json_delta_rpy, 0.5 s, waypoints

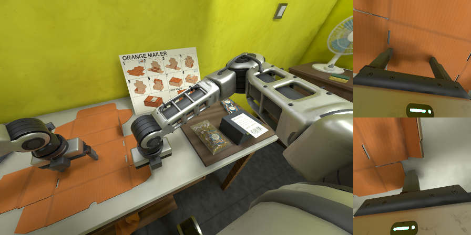R 345 -59 16, 14 0 -99, -2 -100 0, 0. L 469 186 16, 21 -1 -98, -3 -100 0, 98. Base. Head -26 42. Camera 114 -37 437, 67 -32 -67, -43 -90 0

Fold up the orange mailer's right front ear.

{"right": {"position": {"x": 1.2, "y": 15.6, "z": 2.7}, "rotation": {"roll": 0.0, "pitch": 0.9, "yaw": 0.0}}, "left": {"position": {"x": -1.1, "y": 0.4, "z": -12.8}, "rotation": {"roll": 0.1, "pitch": 0.4, "yaw": -0.2}}, "head": {"pan": 0.2, "tilt": -0.1}}
